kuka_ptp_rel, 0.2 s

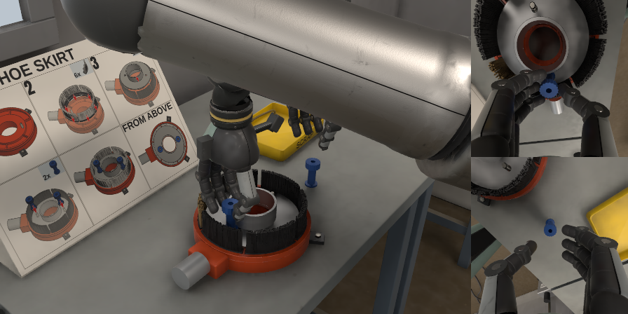R joints 126 32 -125 131 -60 14 -138, 401 -155 114, -1 -1 -100, 78 -63 0, 38, tips 0 -29 145, 23 27 146, 0 27 147, -23 27 147. L joints 111 24 -112 117 -70 10 154, 447 81 92, 1 0 -100, -89 46 -1, 25, tips 0 21 145, 23 -13 145, 0 -22 147, -23 -13 145. Torso joints 730. Base. Camera 121 671 593, 40 -75 -53, -88 -48 0

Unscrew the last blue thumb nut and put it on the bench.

R: PTP_REL {A1 0.03, A2 0.03, A3 0.01, A4 0.05, A5 -0.01, A6 0.00, A7 0.02}
R: GRIP(38.3)
L: PTP_REL {A1 1.57, A2 -0.32, A3 -1.86, A4 0.16, A5 1.99, A6 0.89, A7 -20.46}
L: GRIP(26.4)
L: SET_thumb({thumb_x 0.0, thumb_y 0.9, thumb_z 0.3})
L: SET_index({index_x 0.0, index_y -1.0, index_z 0.0})
L: SET_middle({middle_x 0.0, middle_y -1.2, middle_z 0.2})
L: SET_ring({ring_x 0.0, ring_y -1.7, ring_z 0.0})
